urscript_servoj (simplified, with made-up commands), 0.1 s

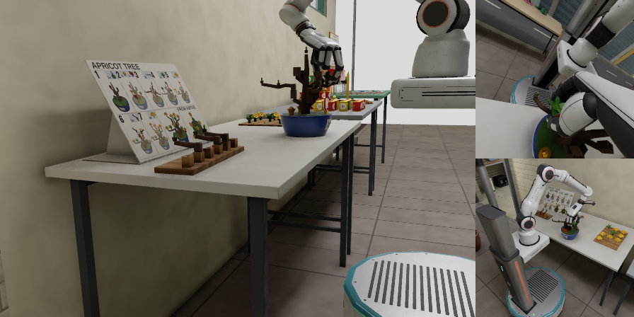R joints 22 27 100 -38 109 145, 433 -185 939, -2 -4 -100, -94 35 0, 21, tips 21 46 174, 33 92 177, 8 86 174, -14 61 79, -31 59 73. Torso joints 528. Base. Camera 128 1373 945, 39 -90 -19, -92 -39 -2
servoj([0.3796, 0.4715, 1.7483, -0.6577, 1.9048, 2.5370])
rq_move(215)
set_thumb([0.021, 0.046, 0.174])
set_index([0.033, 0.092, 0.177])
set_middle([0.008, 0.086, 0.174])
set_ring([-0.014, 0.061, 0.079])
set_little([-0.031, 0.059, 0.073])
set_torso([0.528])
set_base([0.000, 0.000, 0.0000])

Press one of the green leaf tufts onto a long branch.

servoj([0.3824, 0.4502, 1.7441, -0.6751, 1.9379, 2.5157])
rq_move(255)
set_thumb([0.024, 0.061, 0.169])
set_index([0.032, 0.078, 0.174])
set_middle([0.008, 0.083, 0.174])
set_ring([-0.014, 0.062, 0.079])
set_little([-0.030, 0.059, 0.073])
set_base([0.000, 0.000, -0.0001])
